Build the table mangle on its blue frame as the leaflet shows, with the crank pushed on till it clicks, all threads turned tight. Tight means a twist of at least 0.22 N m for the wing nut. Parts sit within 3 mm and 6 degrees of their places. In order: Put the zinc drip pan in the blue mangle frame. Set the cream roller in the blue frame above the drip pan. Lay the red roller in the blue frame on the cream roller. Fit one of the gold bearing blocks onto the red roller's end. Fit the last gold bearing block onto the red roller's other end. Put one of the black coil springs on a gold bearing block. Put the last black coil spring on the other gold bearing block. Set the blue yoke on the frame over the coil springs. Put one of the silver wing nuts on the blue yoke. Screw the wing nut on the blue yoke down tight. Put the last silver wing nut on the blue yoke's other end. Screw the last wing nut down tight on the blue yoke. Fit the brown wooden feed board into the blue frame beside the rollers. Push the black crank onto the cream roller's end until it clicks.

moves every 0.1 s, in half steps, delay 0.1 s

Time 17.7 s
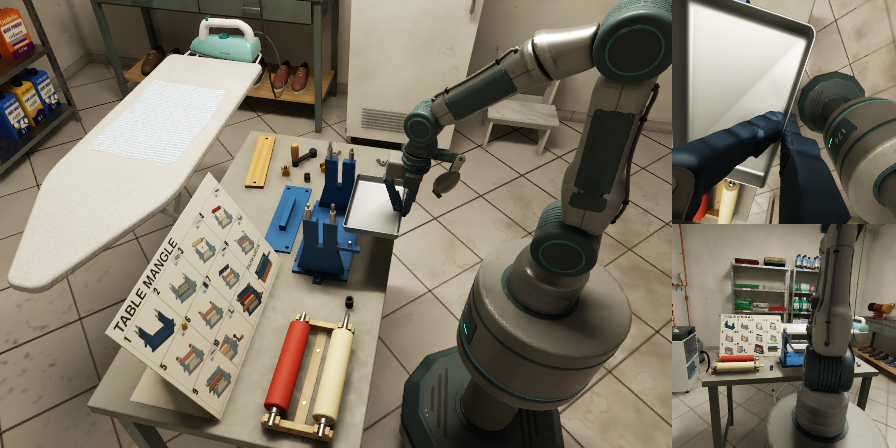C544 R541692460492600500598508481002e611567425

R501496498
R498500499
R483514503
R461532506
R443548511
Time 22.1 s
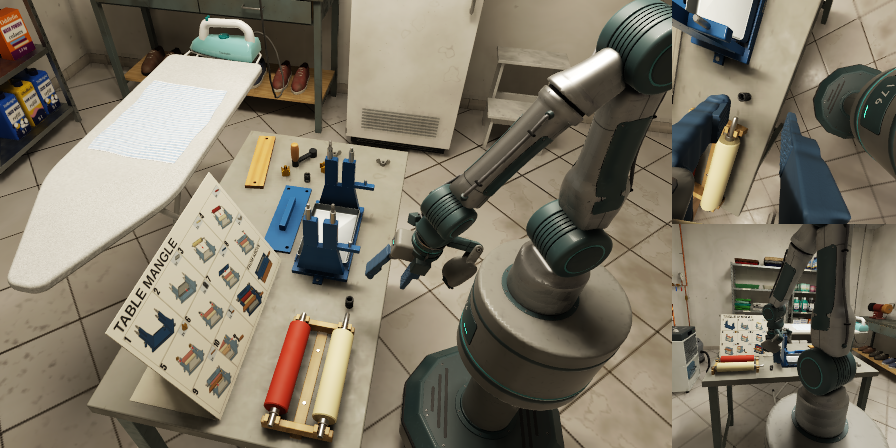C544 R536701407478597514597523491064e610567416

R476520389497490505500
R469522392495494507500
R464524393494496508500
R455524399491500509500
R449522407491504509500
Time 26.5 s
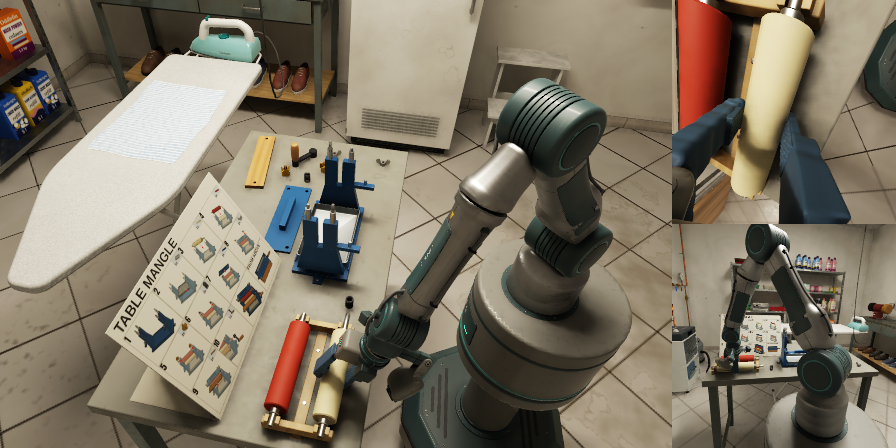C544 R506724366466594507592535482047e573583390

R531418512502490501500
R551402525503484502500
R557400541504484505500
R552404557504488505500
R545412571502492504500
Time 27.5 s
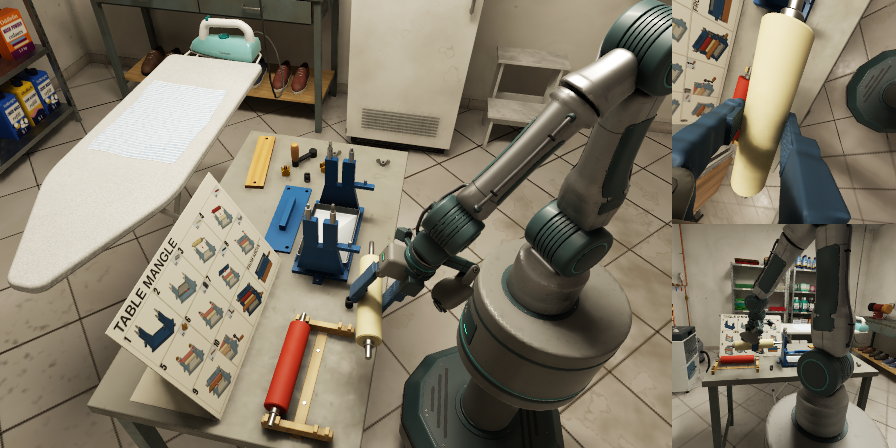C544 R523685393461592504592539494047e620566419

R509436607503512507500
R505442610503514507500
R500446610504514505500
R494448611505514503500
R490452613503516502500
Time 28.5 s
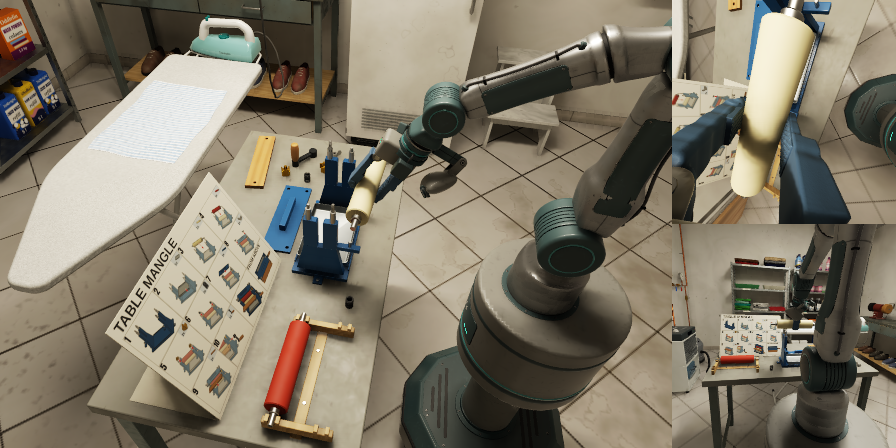C544 R520663446459591512588542477047e631567417

R440502597499496494500
R431518579497492493500
R437538551496490495500
R452552522497488498500
R477554505
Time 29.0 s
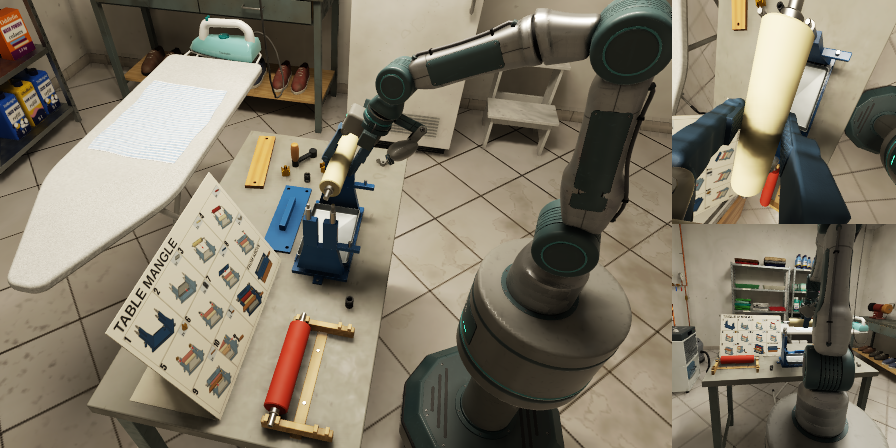C544 R505667467465593508591536479047e607567426

R493548500
R501536498502500501500
R501524498
hold
hold
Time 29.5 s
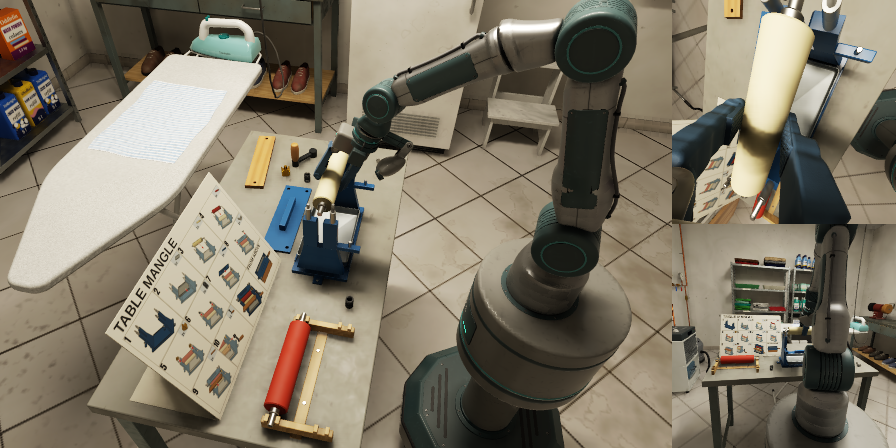C544 R501679468465594506592535482047e598569430

hold
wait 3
R502494497
R502494497500500503500
hold
hold
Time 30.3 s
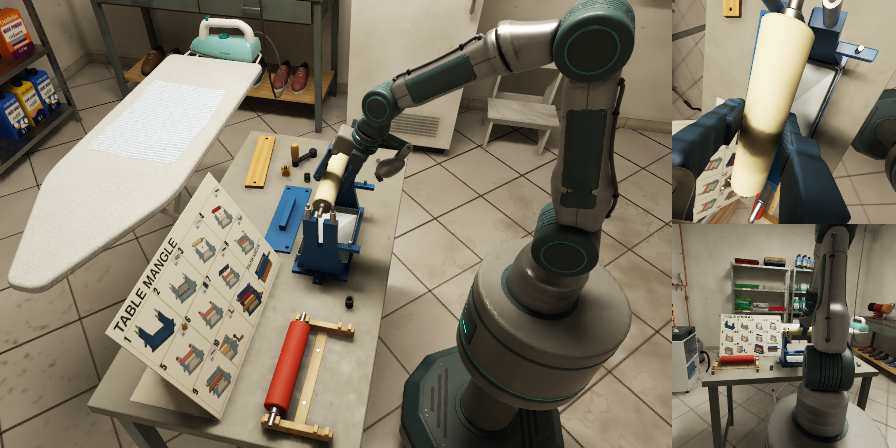C544 R501680468465593506592536482047e598569430

R503514500
R503536500503502500500
R503556500
R501560498502500501500
R502566497
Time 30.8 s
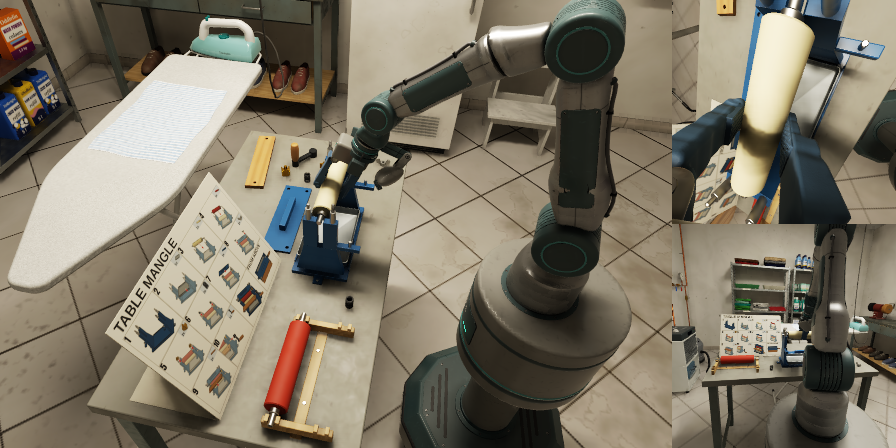C544 R501687468465593508592536482048e595570431

R501566498
R502550497
R503540500
R503526500
R503516500
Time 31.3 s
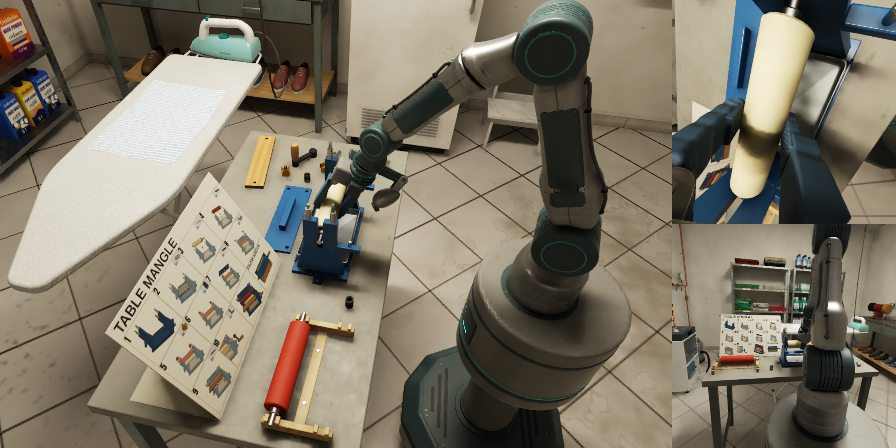C544 R502702468465593507592536482047e586574435

hold
R502496497
hold
hold
R501496498500500500513
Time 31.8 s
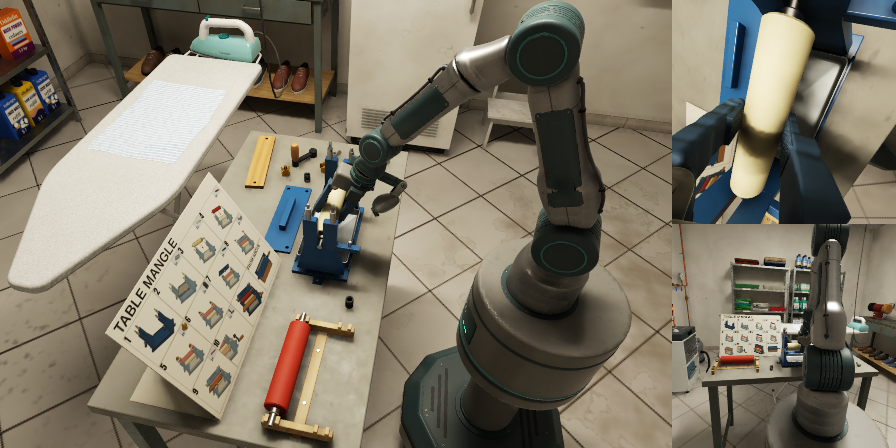C544 R502705468465593508592536482047e584574436

hold
hold
hold
hold
R503500500
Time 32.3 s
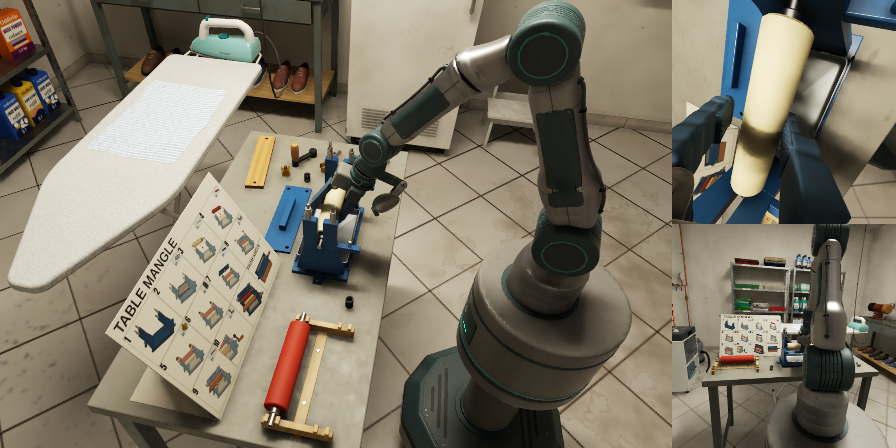C544 R502705468465593508592535482060e584574436

hold
R504500498
hold
hold
hold
R511474498
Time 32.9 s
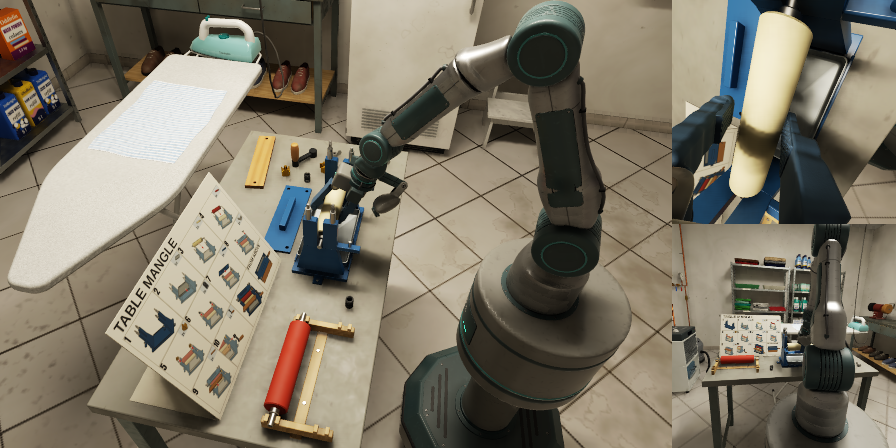C544 R502705468465593507592536482060e584574436

R522450496499502502504
R537434492496512502500
R548440488492526501500
R555454478486542500500
R557470462482554502500
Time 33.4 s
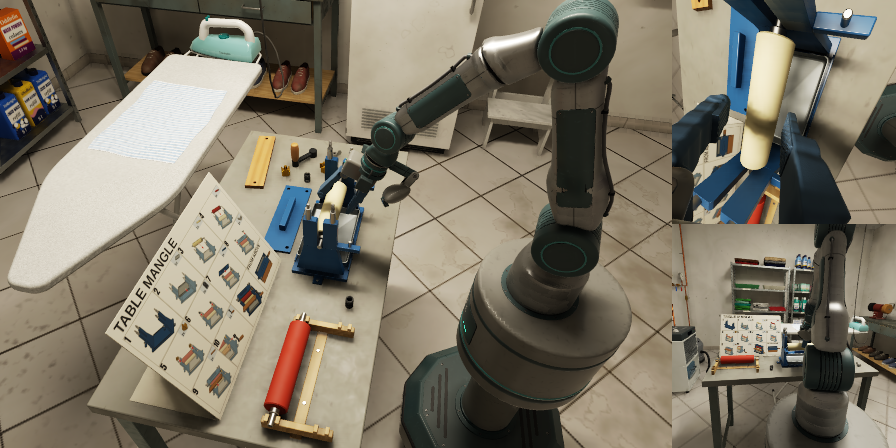C544 R510693466465593508588536470064e599569430

R549480442479558502500
R539484425476558503500
R524486411476558503500
R513490403473558503500
R502494398473558503500
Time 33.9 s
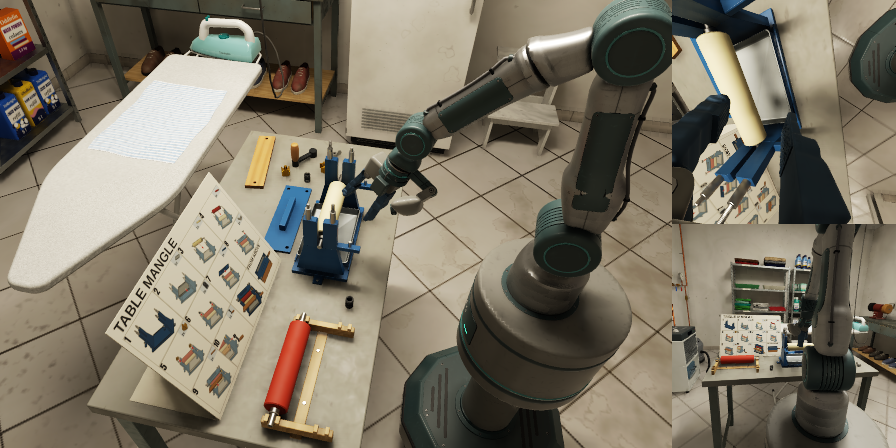C544 R519689449467594507560527425064e611567422

R496496396472558502500
R487498395473558500500
R481500396473558500500
R476504399474560499500
R471504403476560500500
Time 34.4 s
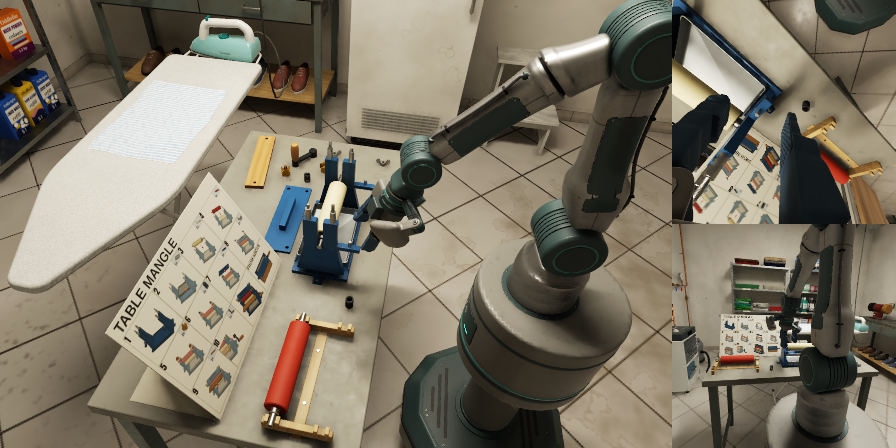C544 R517689425468595503519510402064e611566420

R467506405476560500500
R465508408476560500500
R461510413477560501500
R459512416479560502500
R457512422479560502500
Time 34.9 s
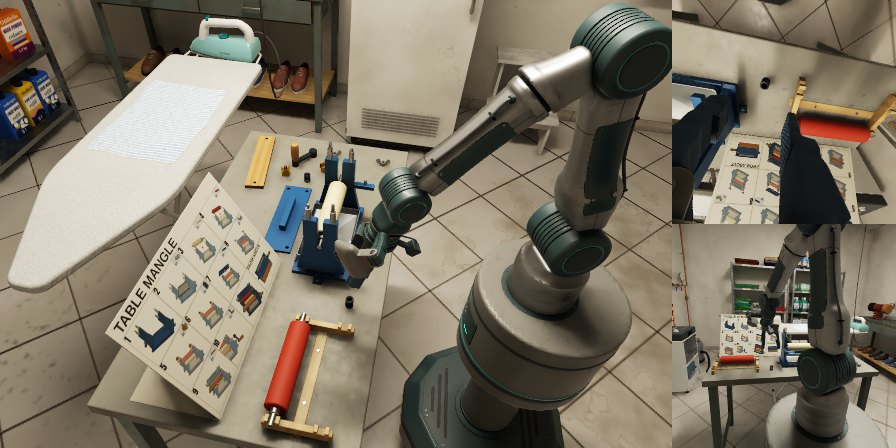C544 R508691400470595501462489408064e598569414

R456514427479560502500
R452516433480562503500
R451518438480562503500
R448518445480562503500
R446520452481560506500
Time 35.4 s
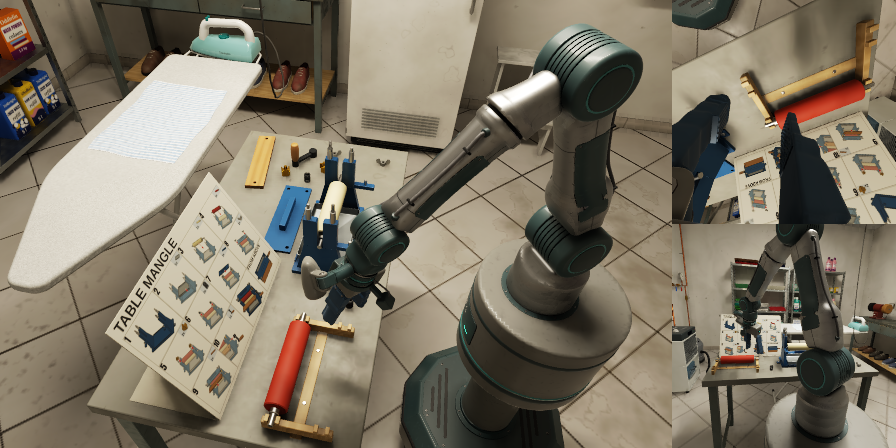C544 R497695383470595502424477439064e586573407

R444522458483560507500
R446524466483560507500
R449522475484556506500
R454522485485548504500
R463518493488540503500
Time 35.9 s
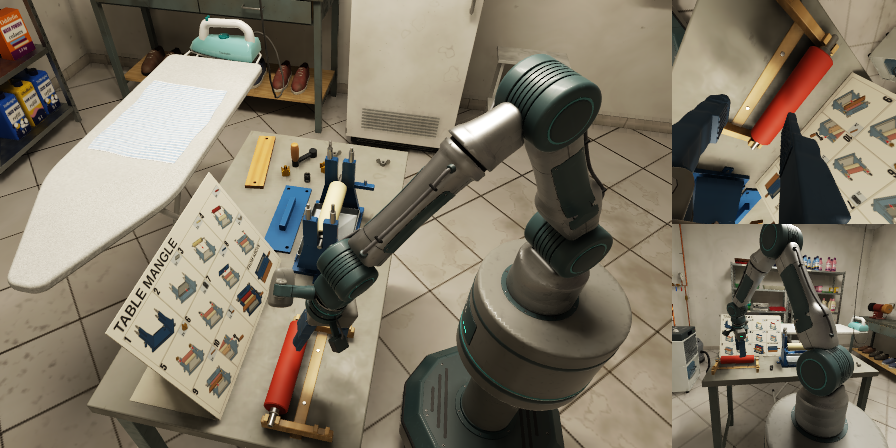C544 R482703372468595504405468494064e570582398

R471514499491534506500
R480508500494524505500
R487504501496514502500
R494500501497506500500
hold
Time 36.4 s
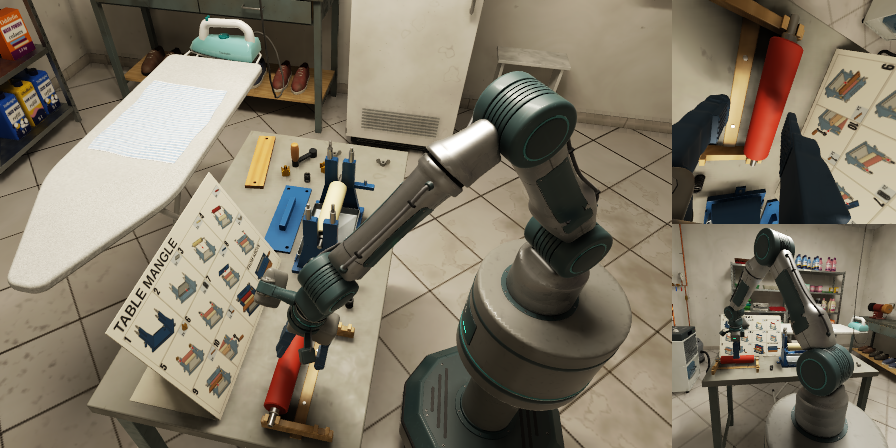C544 R476706372467594506407466517064e566585397

hold
hold
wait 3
R502496504
hold
hold
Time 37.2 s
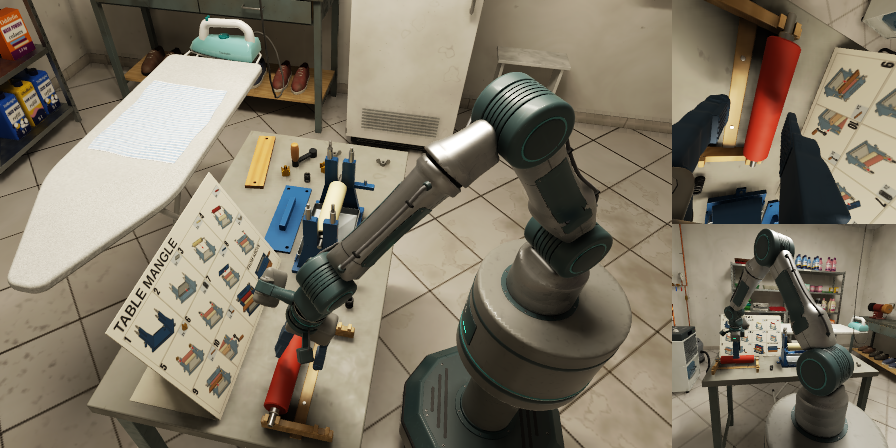C544 R475706372467594505408466518064e566585397

hold
R496522502502502501500
R489546505
R484558506
R484548506
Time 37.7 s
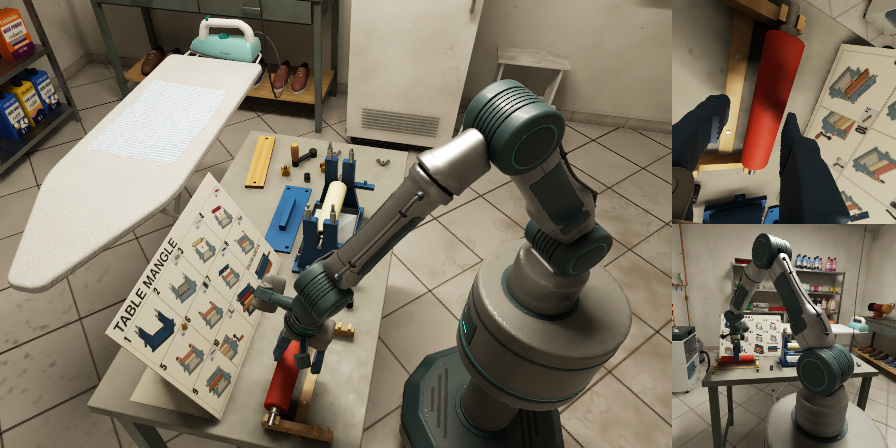C544 R473714372467594507408466519064e561589395

R490536503
R496524502
R499510502
hold
hold
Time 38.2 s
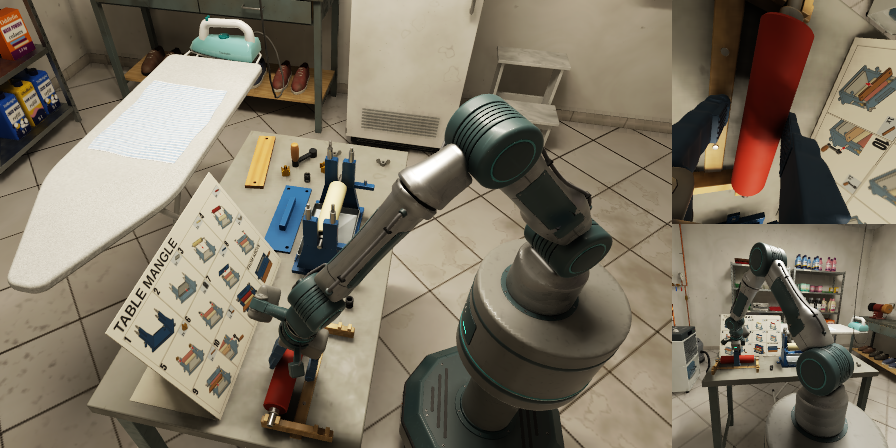C544 R471720373466594506408466518064e557592394

R504498501500500500460
R504498501500500500460
R504498501500500500460
hold
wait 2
R504498501500500500460
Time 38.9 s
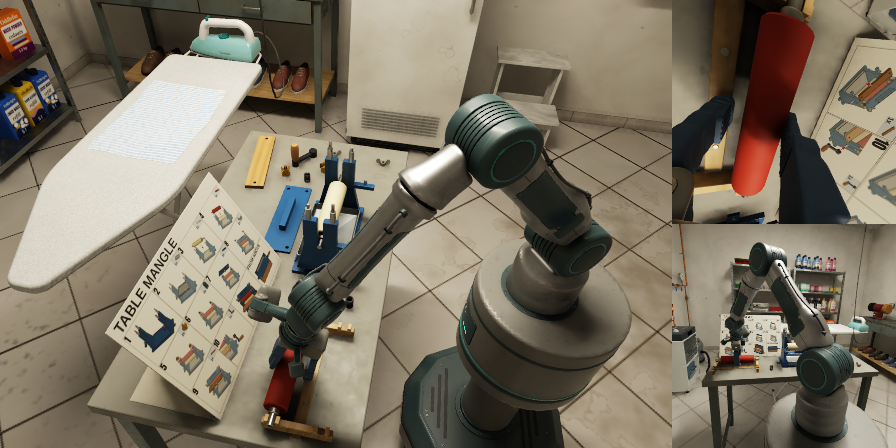C544 R471720373466594507408465518050e557592394

R504498501500500500490
R504498501500500500490
R504498501500500500490
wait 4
R499474502
R490450503499500502500
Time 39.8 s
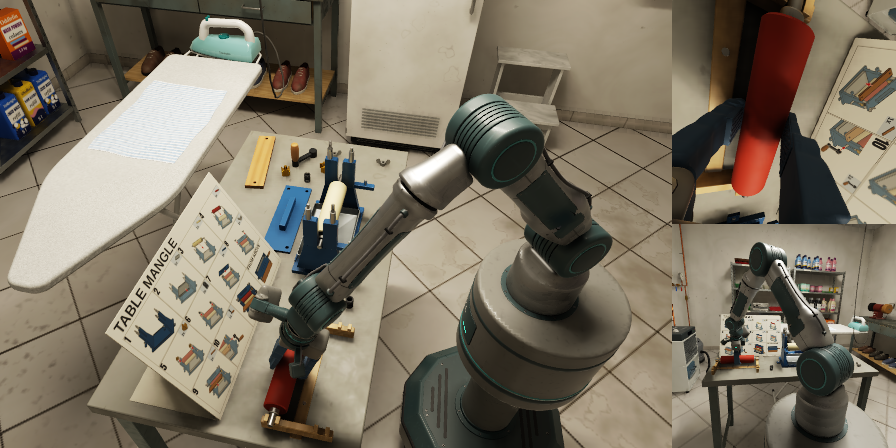C544 R471720373466594507408465518047e558592394

R467420516498498506500
R449406533497498508500
R447402553499498509500
R459406567499498509500
R476410579501498508500
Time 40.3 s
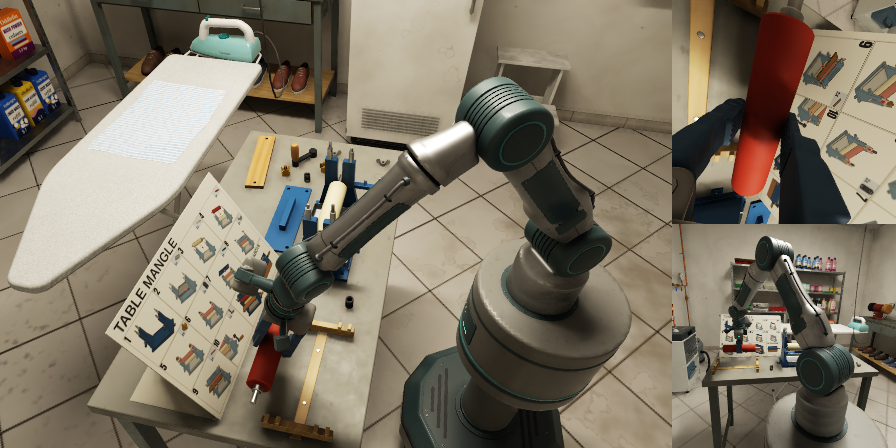C544 R461701380461592505410461517047e563586402

R485412586501500506500
R492416590502502504500
R497420594502502504500
R503422596502500504500
R509424597502500504500
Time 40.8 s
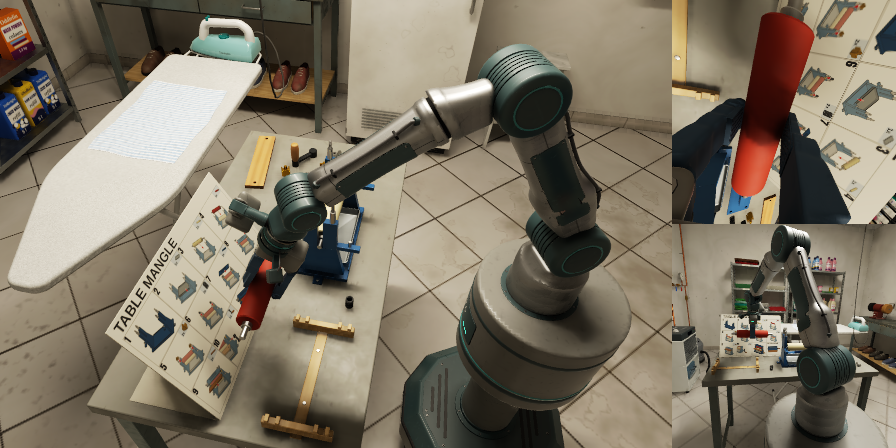C544 R458681402457590506412456517047e572579413

R515428599502502504500
R519432600
R524436601503502502500
R527440603
R533444602504502501500
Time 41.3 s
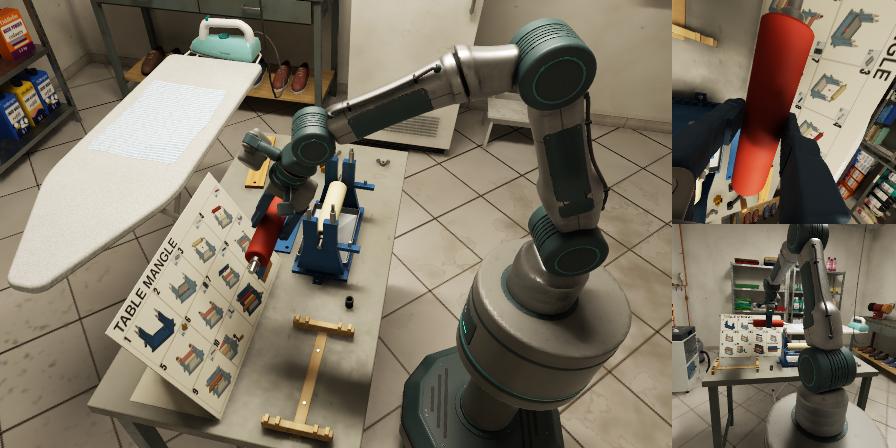C544 R461666425454589507413454516047e580574420

R537448603503504500500
R544456603503504500500
R551464603501504498500
R561478600501504496500
R568492593500504493500
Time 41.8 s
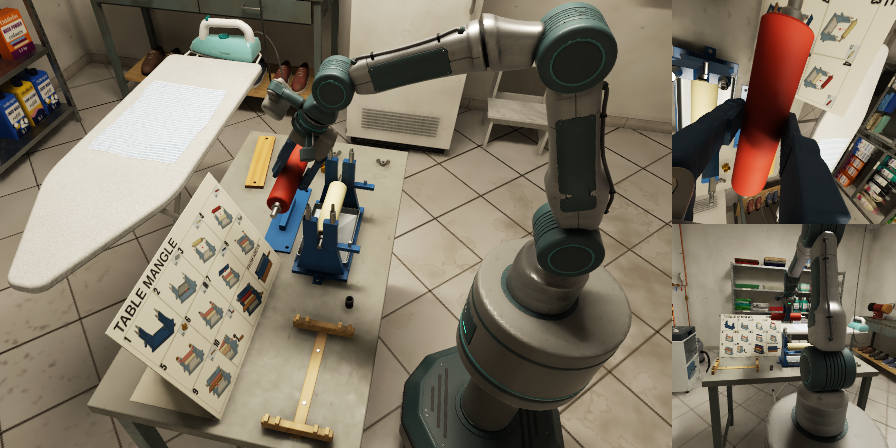C544 R471654454454588510413453518047e592570427

R577520578499502487500
R581540558497500483500
R568560532494498484500
R551568512495496487500
R527566500497498490500
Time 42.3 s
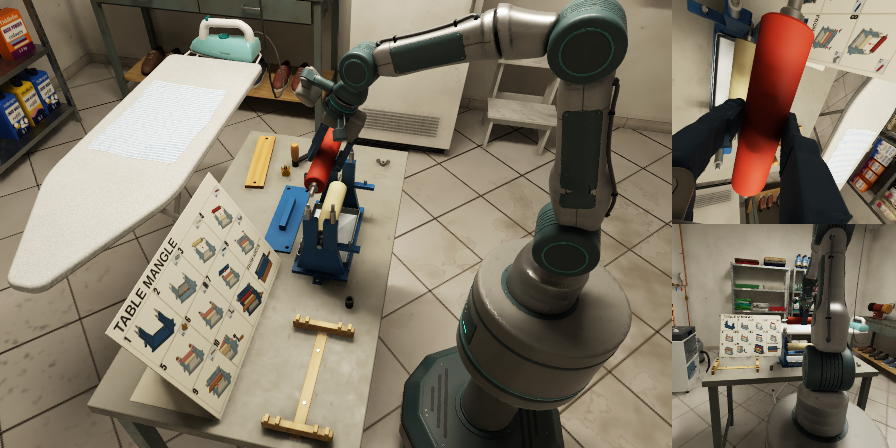C544 R489663470463593507409463519047e595570431

R511554498
R502536497
R502522497
R502506497
hold
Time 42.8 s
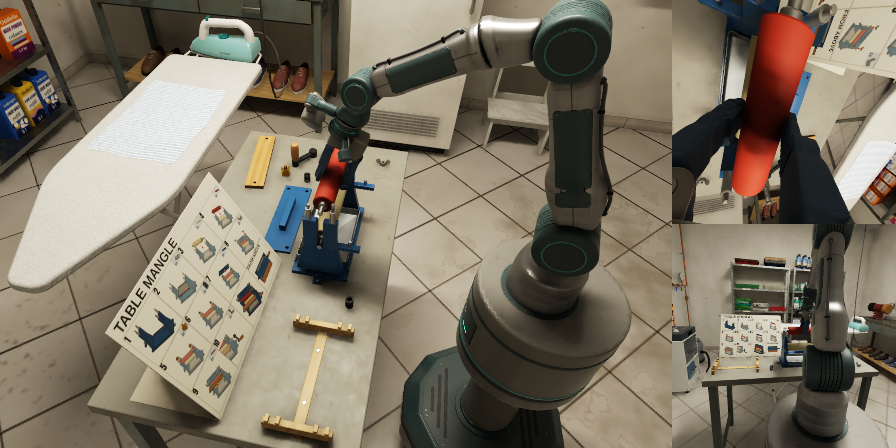C544 R491675470466594506408465518047e591571432

hold
R503494500
hold
R503506500
R502528497
R502546497
R500550497
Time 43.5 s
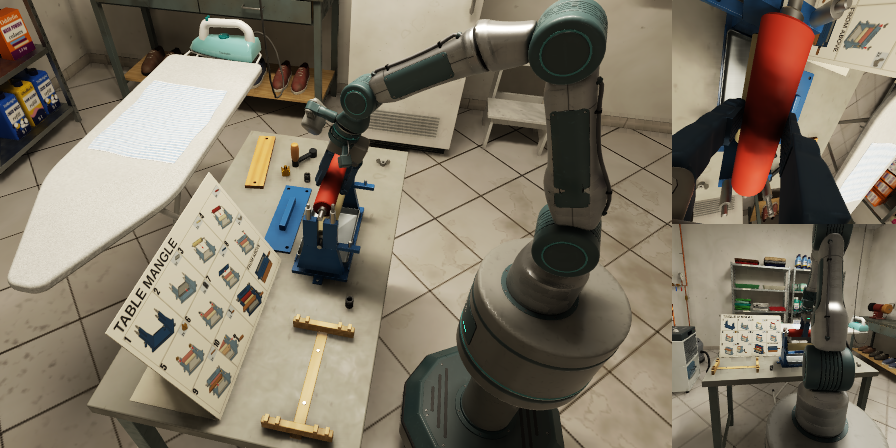C544 R491681470466594506408465518047e589572433

R501540498
R504528498
R504512498
R504502498
hold
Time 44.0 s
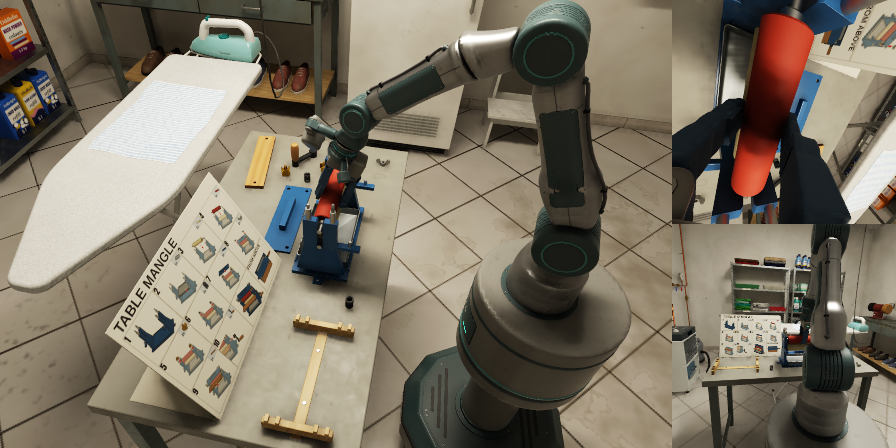C544 R491689470466594506408465518047e585574435

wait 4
R502494497
hold
hold
hold
R501496498500500500513
hold
hold
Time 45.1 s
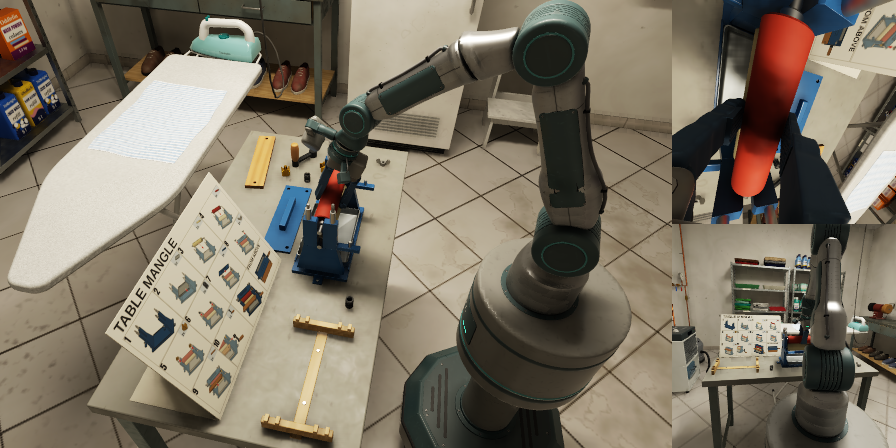C544 R491689470466594506408465518047e585574435

hold
R501500498
R498498499
hold
hold
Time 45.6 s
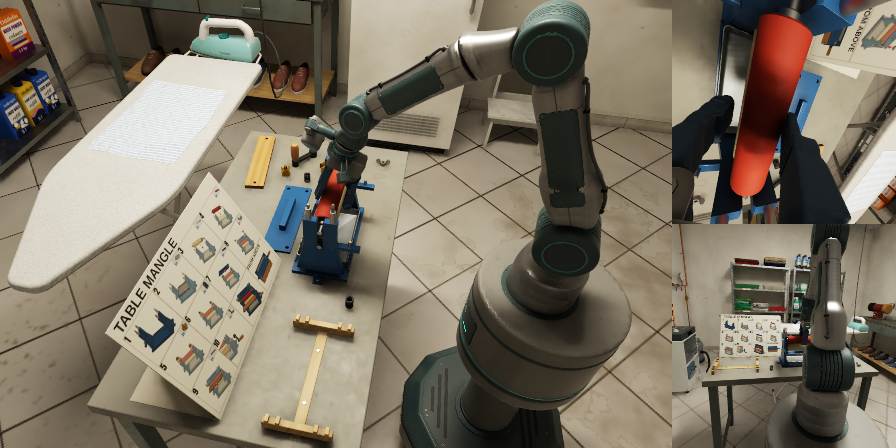C544 R490689470466594506408465518060e585574435

hold
R511474498
R520448497499500502480
R530422497499504504500
R534412500498510506500
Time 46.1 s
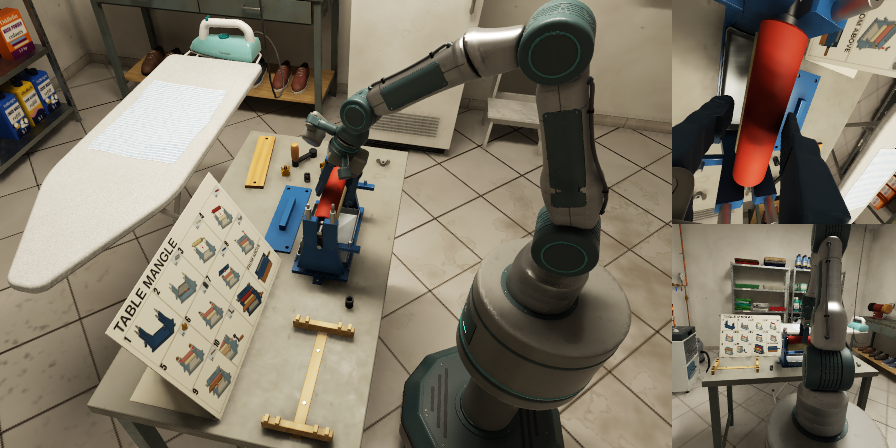C544 R492682470465594506408465519057e592571432

R539410521495518511500
R540416544492528514500
R540436568491534513500
R535456582490536510500
R531478591490536507500
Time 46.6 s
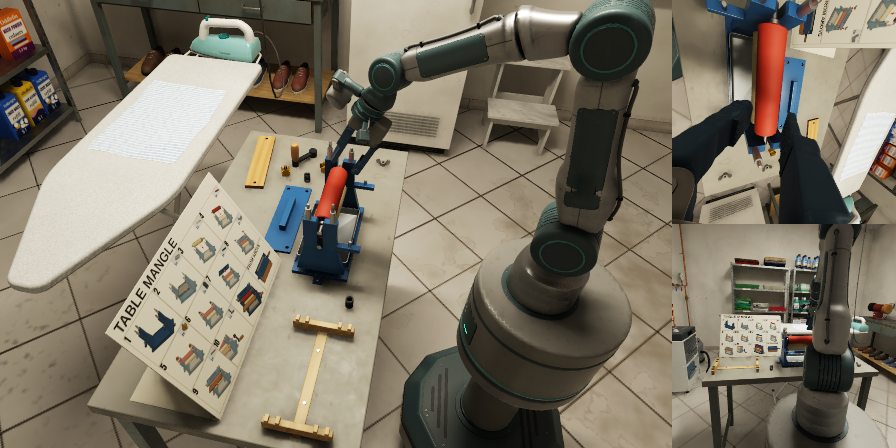C544 R502663480458590509418458540040e605568429

R527490596489536505500
R525502599488536503500
R521510601485536504500
R518522602483534503500
R513530603483534503500
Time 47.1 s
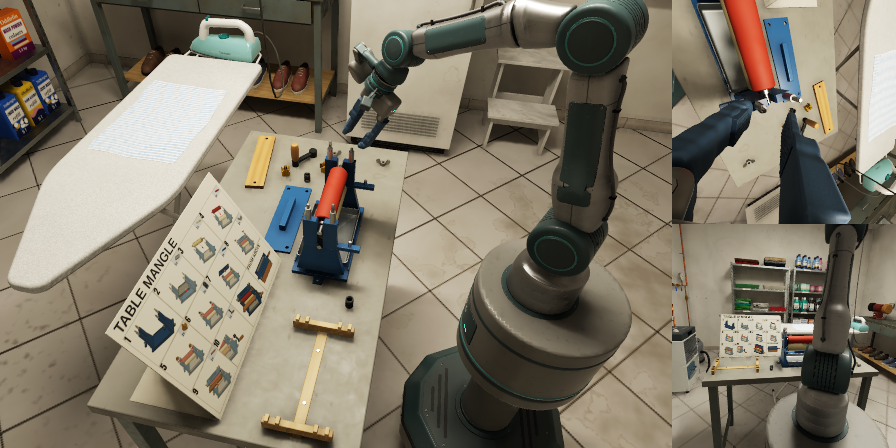C544 R508663505457590511437462568040e600570439

R509540600483532503500
R504546597483532503500
R501554592482530504500
R495562585482526504500
R488572578482524504500
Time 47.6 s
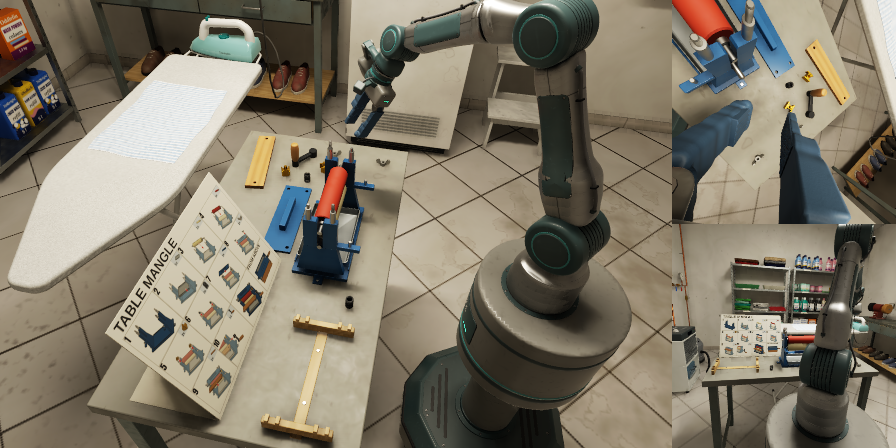C544 R509675530457590507460474588040e590579459

R481578570480522503500
R475584556480520503500
R471584543482518502500
R470580525483514503500
R471570513486510502500
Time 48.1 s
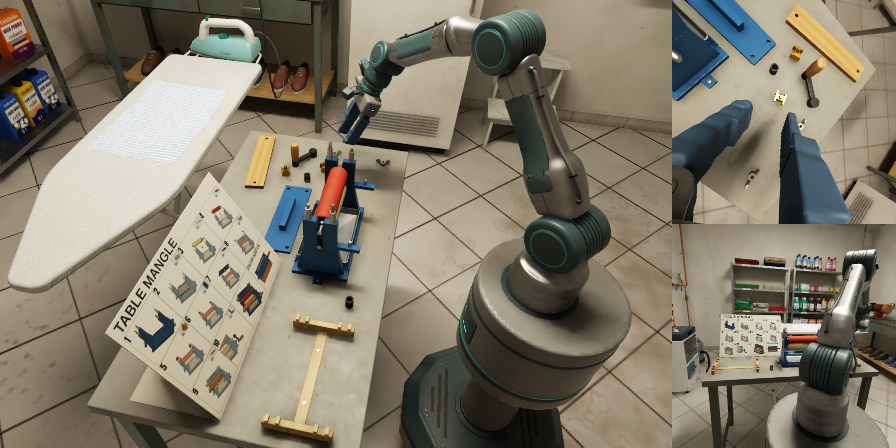C544 R503697546457590498476490597040e579596479

R475556504489508502500
R478544499492506501500
R485530497493504503500
R491520496496502502500
R497508498
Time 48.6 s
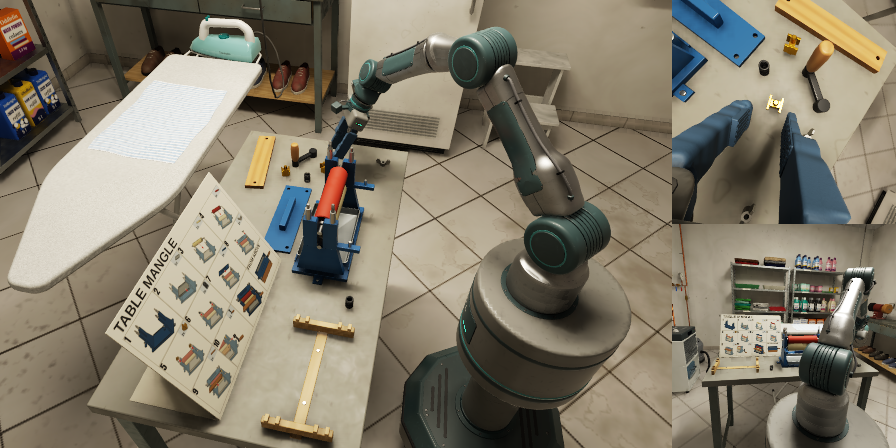C544 R497709547455589493481499598040e575604484

R500502497500500500500
hold
hold
R492518494500498500500
R481538492
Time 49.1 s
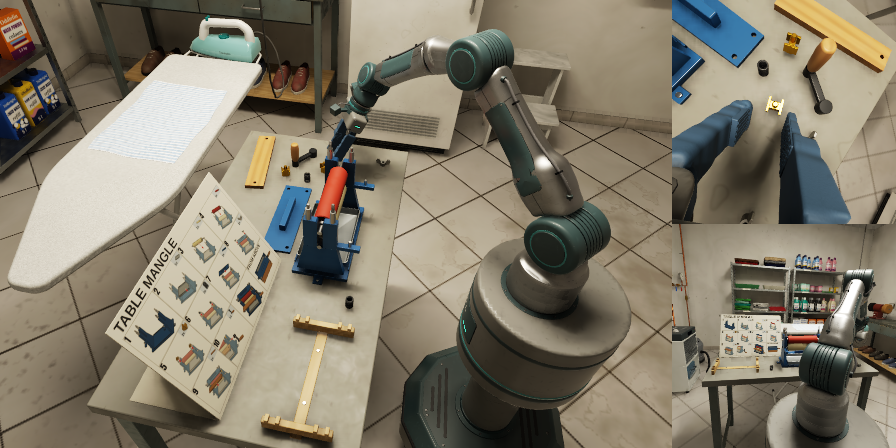C544 R497711547455589492482500598040e574605485

R475550490
R477544491
R483532490500498500500
R489522492
hold
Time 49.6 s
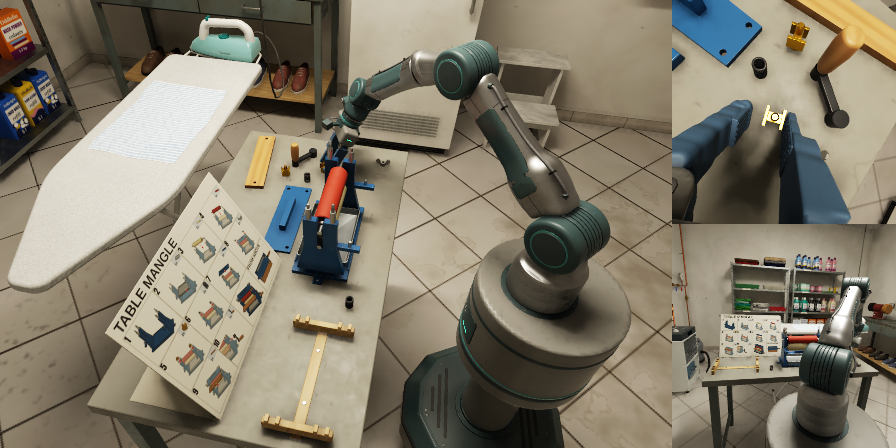C544 R491722545456589491480500598040e569612487

hold
hold
R501498498500502500460
R501498498
hold
hold
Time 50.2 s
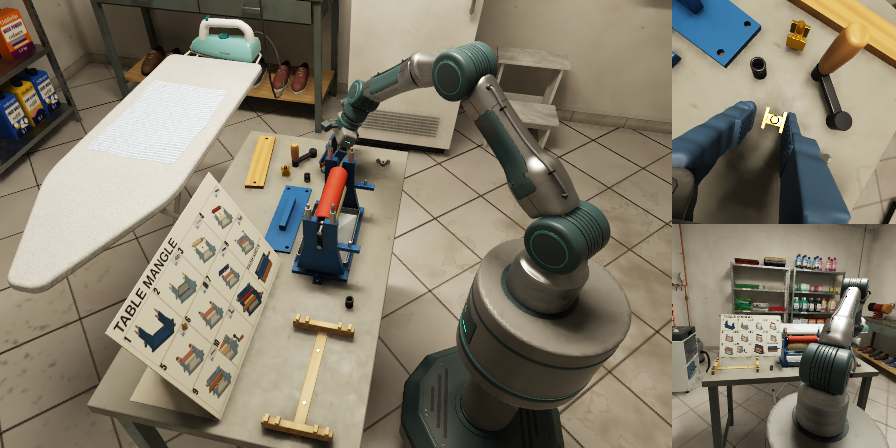C544 R491723545456589491481500598024e569612487

hold
hold
R502472497
R503444495502504501500
R506412485503510500500
R509400470501514498500
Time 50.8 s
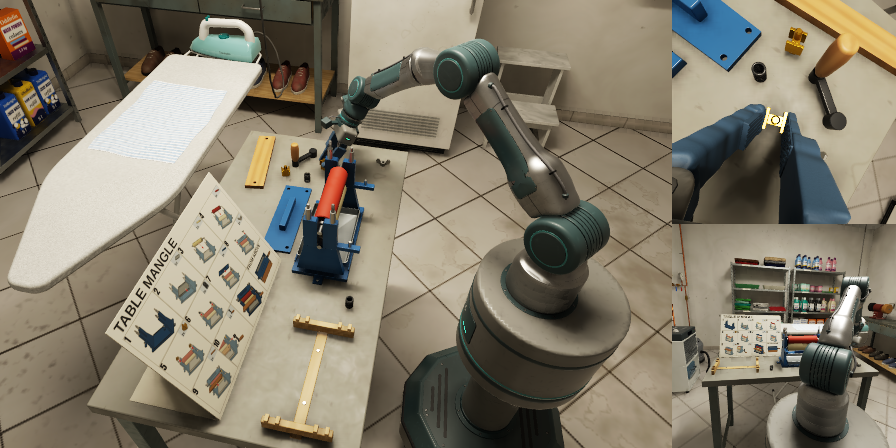C544 R491717545455589492483500598024e571606484

R512392459501516498500
R514396453501516498500
R516400447501516498500
R518404444500516500500
R519406440500516500500
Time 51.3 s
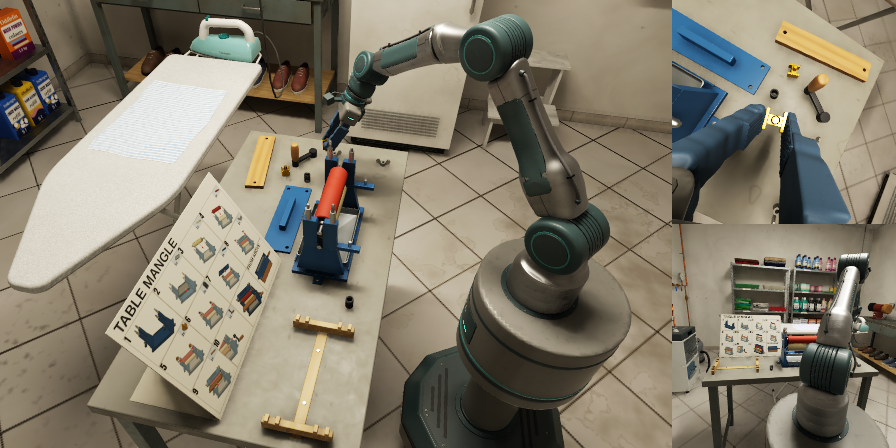C544 R494691534455590500497498600024e580588467

R518406437502514501500
R519408432502514501500
R520412431500514503500
R522416428501512506500
R522424422501510506500
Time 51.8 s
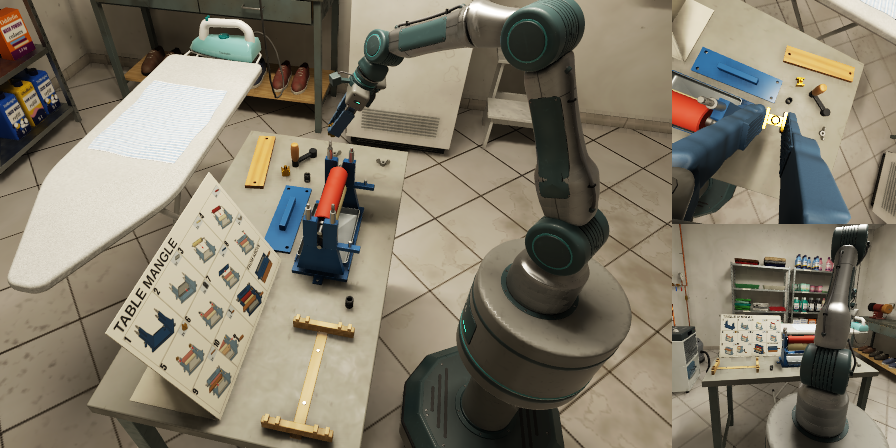C544 R498668518454588508511497599024e593574448

R525444417499510502500
R524474419496510499500
R515518444492508497500
R507552473493504495500
R502564494495502497500
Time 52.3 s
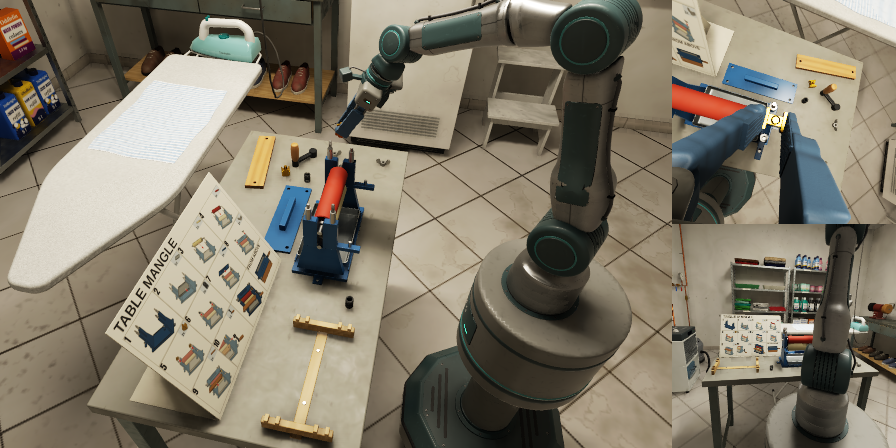C544 R503661501454588510519498598024e601569437

R502552497
R504532498
R504520498
R501510498
hold
